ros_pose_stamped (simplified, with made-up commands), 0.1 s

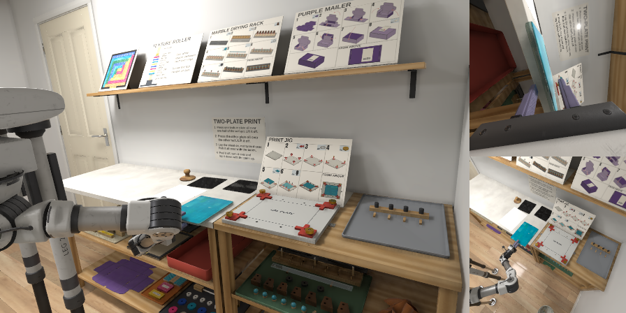R 197 595 804, -1 100 0, 1 0 100, 42. Base. Camera 1044 -194 1326, -56 79 -23, 82 56 -7
pose: {position: {x: 0.1975, y: 0.5949, z: 0.8044}, orientation: {x: 0.000, y: -0.706, z: -0.709, w: 0.006}}
gripper: {position: 0.0420}
base: {forward: 0.0000, left: 0.0000, turn_left: 0.000}

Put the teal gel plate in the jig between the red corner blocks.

pose: {position: {x: 0.1977, y: 0.5960, z: 0.8049}, orientation: {x: 0.000, y: -0.706, z: -0.708, w: 0.005}}
gripper: {position: 0.0019}
base: {forward: 0.0001, left: 0.0000, turn_left: 0.000}
